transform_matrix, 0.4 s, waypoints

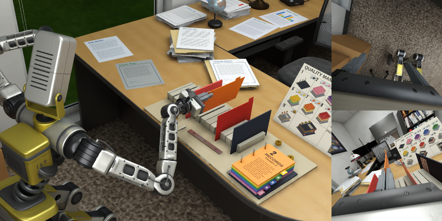R 609 -345 965, 98 -22 0, -21 -94 -26, 1. L 309 331 919, 0 0 -100, 0 -100 0, 110. Base. Camera -665 -1153 1972, 62 51 -59, 65 -76 2
right matrix: -0.055 -0.211 0.976 0.609 -0.256 -0.942 -0.218 -0.345 0.965 -0.262 -0.002 0.965; gripper: 0.001
left matrix: 1.000 -0.001 0.000 0.309 -0.001 -1.000 0.000 0.331 0.000 0.000 -1.000 0.919; gripper: 0.110
base: 0.000 0.000 0.000

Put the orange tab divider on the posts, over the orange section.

right matrix: -0.142 -0.165 0.976 0.570 -0.635 -0.741 -0.218 -0.406 0.759 -0.651 0.001 0.962; gripper: 0.000
